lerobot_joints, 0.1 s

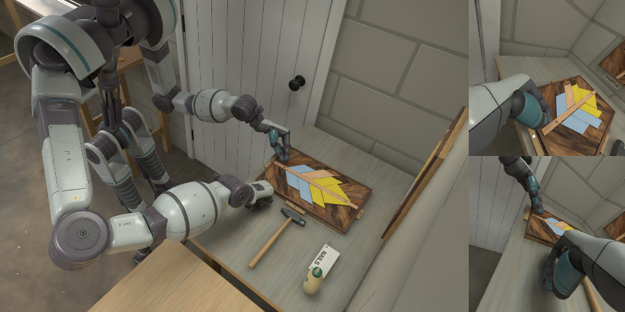R joints 72 47 -93 108 54 -32 13, 583 -37 861, 6 8 -99, 52 85 10, 0, tips 24 48 134, 28 66 136, 9 56 81. L joints 0 12 -3 124 4 -62 88, 588 198 901, 54 -60 -59, -59 -77 24, 0, tips 21 -50 153, 25 -67 155, 8 -54 91. Torso joints 557. Base. Camera 787 -750 1897, -27 63 -73, 90 43 3
{"right_j1.pos": 71.9, "right_j2.pos": 46.8, "right_j3.pos": -93.1, "right_j4.pos": 108.4, "right_j5.pos": 54.4, "right_j6.pos": -32.3, "right_j7.pos": 13.1, "right_grip.pos": 0, "right_thumb_x.pos": 23.7, "right_thumb_y.pos": 48.4, "right_thumb_z.pos": 133.5, "right_index_x.pos": 27.8, "right_index_y.pos": 66.1, "right_index_z.pos": 135.7, "right_middle_x.pos": 9.1, "right_middle_y.pos": 55.7, "right_middle_z.pos": 81.2, "left_j1.pos": 0.1, "left_j2.pos": 12.3, "left_j3.pos": -3.1, "left_j4.pos": 124.0, "left_j5.pos": 4.4, "left_j6.pos": -61.6, "left_j7.pos": 87.9, "left_grip.pos": 0, "left_thumb_x.pos": 20.8, "left_thumb_y.pos": -50.2, "left_thumb_z.pos": 153.3, "left_index_x.pos": 25.0, "left_index_y.pos": -66.8, "left_index_z.pos": 155.3, "left_middle_x.pos": 8.5, "left_middle_y.pos": -54.2, "left_middle_z.pos": 90.7, "t1.pos": 556.7, "forward.pos": 0.0, "left.pos": 0.0, "turn_left.pos": 0.0}

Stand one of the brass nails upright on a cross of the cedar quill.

{"right_j1.pos": 71.9, "right_j2.pos": 46.8, "right_j3.pos": -93.1, "right_j4.pos": 108.4, "right_j5.pos": 54.4, "right_j6.pos": -32.3, "right_j7.pos": 13.1, "right_grip.pos": 2, "right_thumb_x.pos": 24.7, "right_thumb_y.pos": 40.4, "right_thumb_z.pos": 133.5, "right_index_x.pos": 26.8, "right_index_y.pos": 75.1, "right_index_z.pos": 135.7, "right_middle_x.pos": 9.1, "right_middle_y.pos": 55.7, "right_middle_z.pos": 88.2, "left_j1.pos": 0.1, "left_j2.pos": 12.3, "left_j3.pos": -3.1, "left_j4.pos": 124.0, "left_j5.pos": 4.4, "left_j6.pos": -61.6, "left_j7.pos": 87.9, "left_grip.pos": 0, "left_thumb_x.pos": 21.8, "left_thumb_y.pos": -52.4, "left_thumb_z.pos": 152.7, "left_index_x.pos": 25.5, "left_index_y.pos": -63.4, "left_index_z.pos": 154.7, "left_middle_x.pos": 8.5, "left_middle_y.pos": -54.1, "left_middle_z.pos": 91.3, "t1.pos": 556.7, "forward.pos": 0.0, "left.pos": 0.0, "turn_left.pos": 0.0}
